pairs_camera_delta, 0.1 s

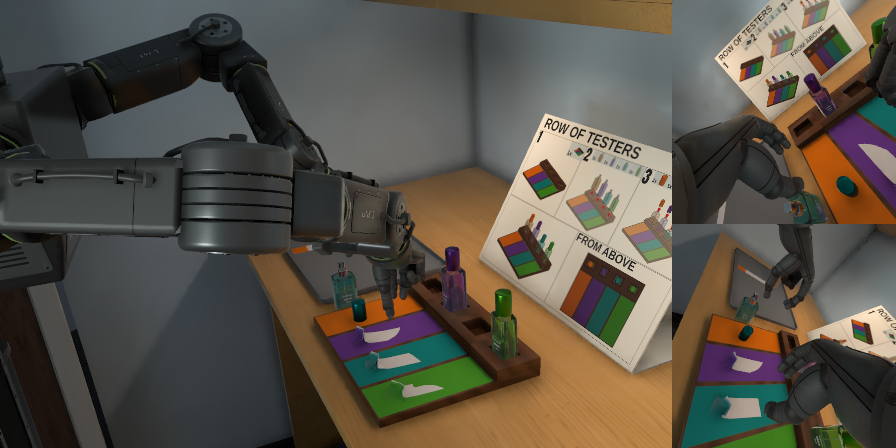R 85 113 978, 11 92 39, 31 -40 86, 39, tips 12 13 104, 20 65 105, 5 65 105, -8 33 55, -18 33 50. L 45 38 1125, 14 92 35, -92 25 -30, 39, tips 13 -14 104, 20 -65 105, 5 -66 106, -8 -33 56, -18 -33 50. Base. Camera 604, -12 -91 -39

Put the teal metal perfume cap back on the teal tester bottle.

R: position x=-25 y=-7 z=+60 rotation rx=-1.2 ry=-10.5 rz=-4.6 grip=-1 thumb thumb_x=+0 thumb_y=+0 thumb_z=+0 index index_x=+0 index_y=-1 index_z=+0 middle middle_x=+0 middle_y=-1 middle_z=+0 ring ring_x=+0 ring_y=+0 ring_z=+0 little little_x=+0 little_y=+0 little_z=+0 | L: position x=-1 y=-30 z=+59 rotation rx=+0.4 ry=+0.5 rz=+0.8 thumb thumb_x=+0 thumb_y=+0 thumb_z=+0 index index_x=+0 index_y=+0 index_z=+0 middle middle_x=+0 middle_y=+0 middle_z=+0 ring ring_x=+0 ring_y=+0 ring_z=+0 little little_x=+0 little_y=+0 little_z=+0 | base forward=+0 left=+0 turn_left=+0.0
